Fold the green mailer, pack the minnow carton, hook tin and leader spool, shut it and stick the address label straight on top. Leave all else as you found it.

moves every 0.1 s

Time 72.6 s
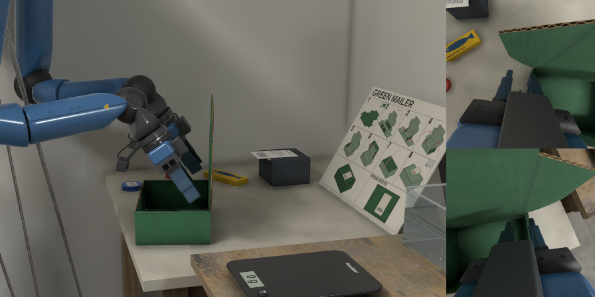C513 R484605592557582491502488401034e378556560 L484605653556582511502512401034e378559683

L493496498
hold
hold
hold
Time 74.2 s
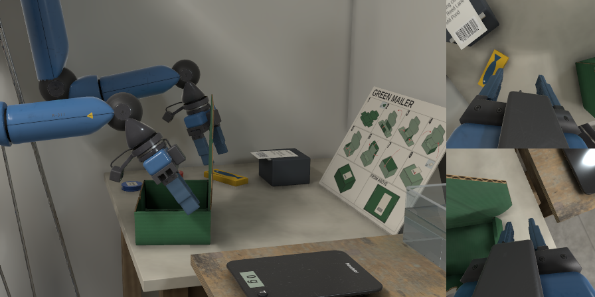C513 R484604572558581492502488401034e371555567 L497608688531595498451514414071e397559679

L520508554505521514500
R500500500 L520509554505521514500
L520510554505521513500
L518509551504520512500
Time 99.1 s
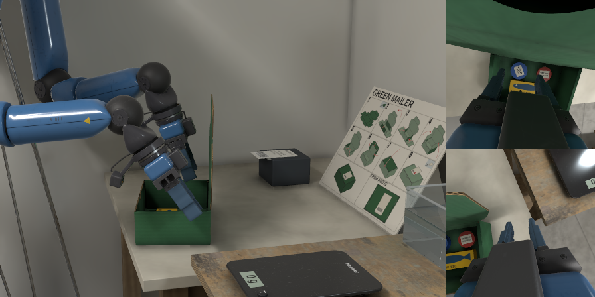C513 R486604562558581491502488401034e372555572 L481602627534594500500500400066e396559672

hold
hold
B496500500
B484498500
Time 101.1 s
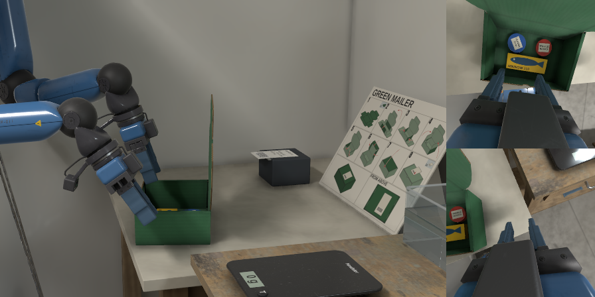C513 R465604557558581493504488401034e351555567 L461602622534594498497499400066e374559666

R514488509505479499500 L513480520494521494500
R517485510506475498500 L515476524493524493500
R518486511505474498500 L516477524493525494500
R519486511505474499500 L518478524494525494500
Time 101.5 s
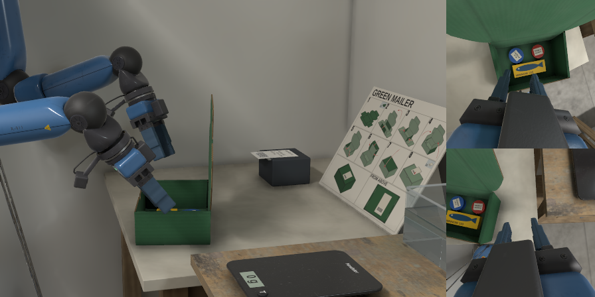C513 R472598561557579521540495409044e360558569 L467592632538589474461490408044e371559670

R520487510505474499500 L520479523494525493500
R519487510505474499500 L520480522493525493500
R517486510505475499500 L519480523493525493500
R515485509505475499500 L519479523494525493500
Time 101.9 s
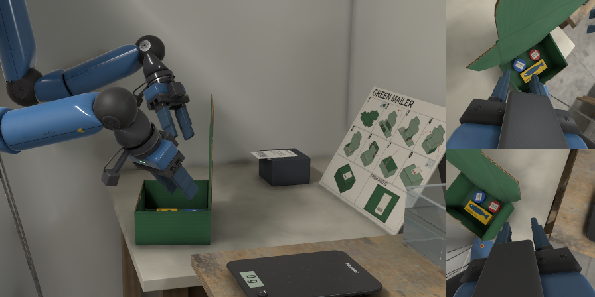C513 R480593565547576544569500427044e377559565 L475584641534582454432487427044e378558672

R515485509506474499500 L518479523494525494500
R516486509506475499500 L518481523493525494500
R516487509505475499500 L519484523493525493500
R515486509505475499500 L520492522493525493500
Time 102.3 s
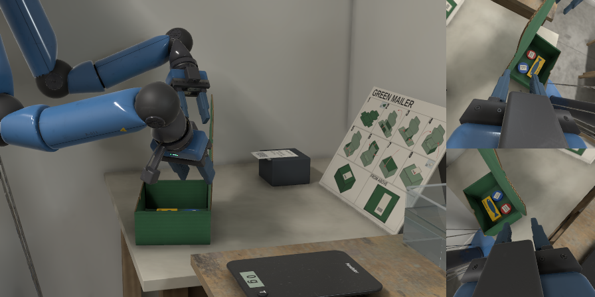C513 R487586569524570567593503464044e397557558 L485575652518572433407490464044e395554677

R515485508505475499500 L520501521494524494500
R514486507505476499500 L520509520494523494500
R513487506505477499500 L519514518494522494500
R508491504503485499500 L511511511496515496500
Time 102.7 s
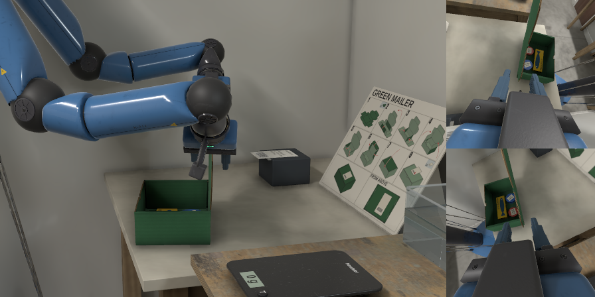C513 R494580572499565576600503498044e416549552 L493579660499564423400496498044e414544685

L503505504
R498499500500499500500
hold
hold
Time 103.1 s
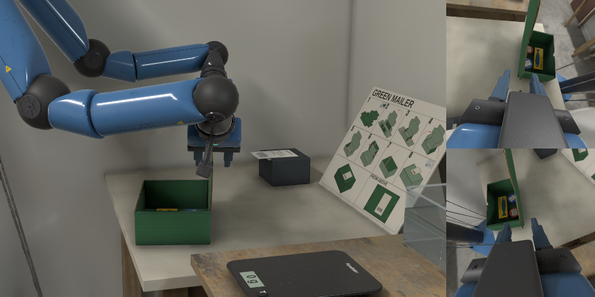C513 R493580572498564577600503501044e419548551 L493580661498564423400497500044e417542686

hold
hold
L502501500
hold
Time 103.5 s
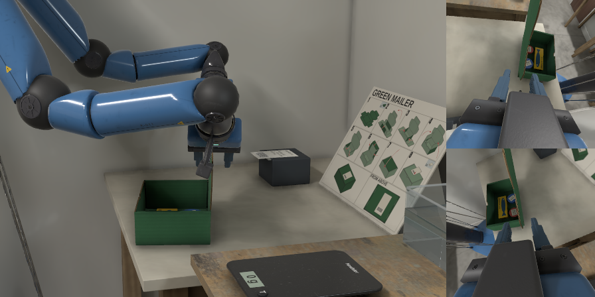C513 R494580572498564576600503501044e419548551 L494580661498564423400497499044e417542686

R499500499
hold
hold
L500500500
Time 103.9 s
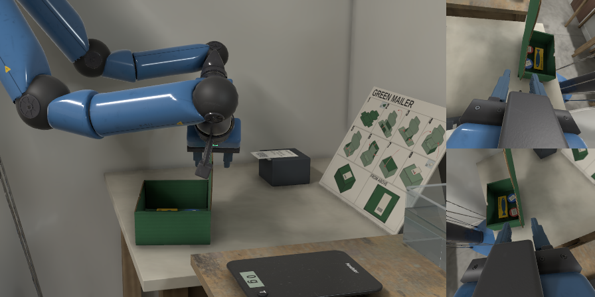C513 R493580572498564577600503501044e419548551 L493580660498564423400497499044e417542686

R500503505 L499504495500500499500
R498511515500499499500 L494511484500499499500
R497517522500498499500 L491516476500498499500
R497516521 L494516477
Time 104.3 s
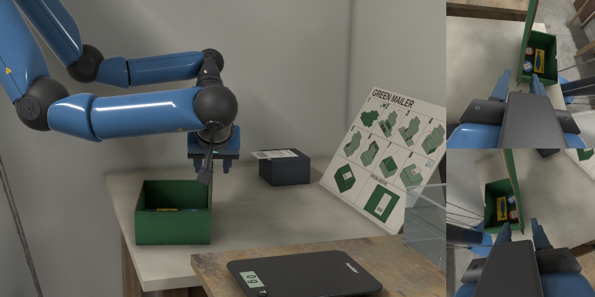C513 R493585579497564576600502502044e418549554 L491585653501564423400498498044e413545683

R498512516500500500460 L498512484500500500460
R499506508500500500460 L500507492500500500460
R500502502500500500460 L500502498500500500460
hold
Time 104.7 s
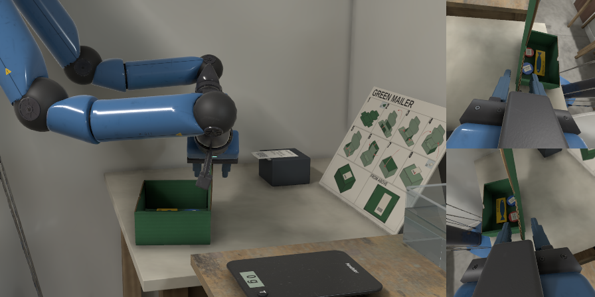C513 R493588582497564576600502502044e417549555 L491588650500564423400498498034e412546681

L500499500500500500460
L500499500500500500473
hold
R500499500500500500463 L499500500
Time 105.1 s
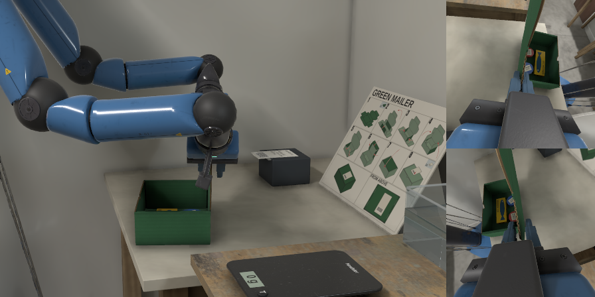C513 R493588582497564576600502502016e417549555 L491588650500564423400498498007e412546681

hold
hold
hold
hold
R498500500500505500500 L498500500500495500500
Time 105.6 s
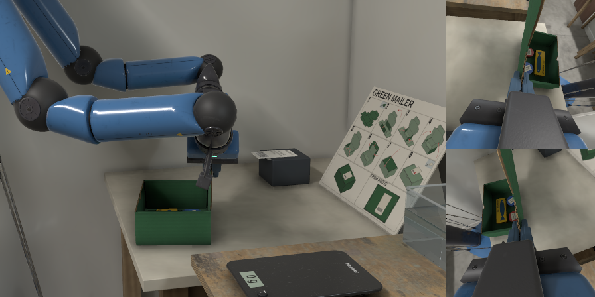C513 R493588582498564576600502501007e417549555 L491588650501564423400498497006e412546681

R494500500500517498500 L494500499500483498500
R490500501500528498500 L491501498500473498500
R488500502500532499500 L489501497500469499500
R490500503500532500500 L490501496500468499500
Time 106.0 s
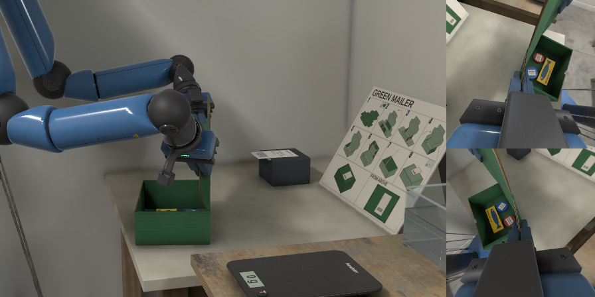C513 R489588582529564571593500462007e398556560 L488588650532564430409500459007e394555677

R493500505500532500500 L492501495500468500500
R494501506500532500500 L494501494499468500500
R494501507500531500500 L496501493499468500500
R495501507500531500500 L496501493500468500500
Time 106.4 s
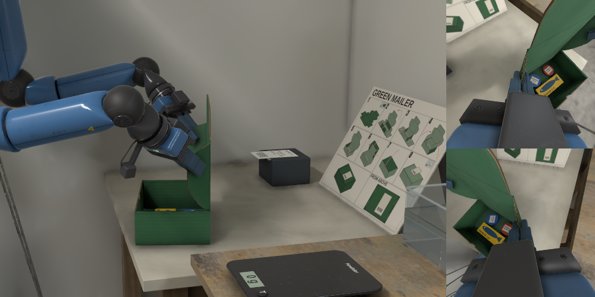C513 R486587584559564549565500424007e376559565 L485588647561564453439500421007e372559673

R495501508500532500500 L496502492500469500500
R496502508500531500500 L497502492500470500500
R498502508500529500500 L499502491500471501500
R499502508500527501500 L500502491500472501500
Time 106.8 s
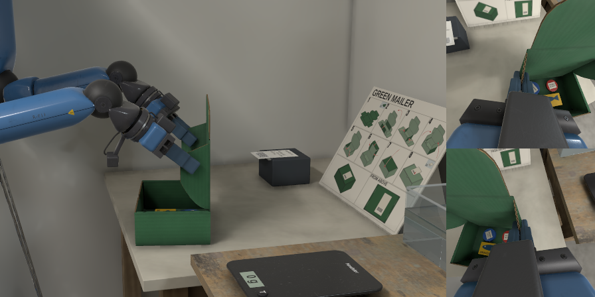C513 R484587587575564518524500403007e363558563 L483587644575564485480500402007e362559673

R500502508500527501500 L501502492500473501500
R500502507500527500500 L501502492500473500500
R495504504501519492500 L495505494500481492500
R488507501501508482500 L488508497500492482500
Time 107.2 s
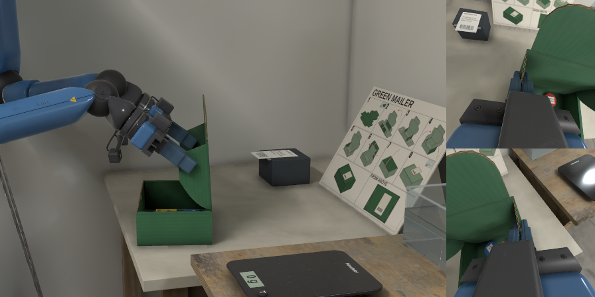C513 R484588590580560494493500400007e364558559 L482588642580560510512500401007e365559673

R483509500501502479500 L483510499500499479500
R483509500501500480500 L483510500500500480500
R486509500501499481500 L486510500500500481500
R488511500501499482500 L489512499500500482500
